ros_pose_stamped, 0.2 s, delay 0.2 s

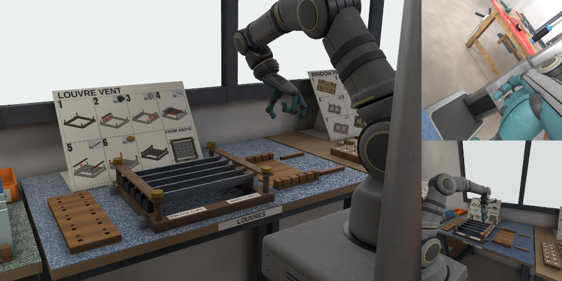R 415 -73 215, 0 0 -100, -96 -28 0, 41, tips 13 3 97, 13 75 99, 5 37 62. Base. Camera -312 571 421, 83 -49 -26, -51 -86 -1
pose: {position: {x: 0.4149, y: -0.0728, z: 0.2152}, orientation: {x: 0.799, y: -0.601, z: 0.002, w: 0.001}}
gripper: {position: 0.0409}
thumb: {thumb_x: 0.0128, thumb_y: 0.0027, thumb_z: 0.0970}
index: {index_x: 0.0129, index_y: 0.0754, index_z: 0.0986}
middle: {middle_x: 0.0054, middle_y: 0.0370, middle_z: 0.0619}
base: {forward: 0.0000, left: 0.0000, turn_left: 0.000}

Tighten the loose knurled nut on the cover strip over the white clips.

finished: true
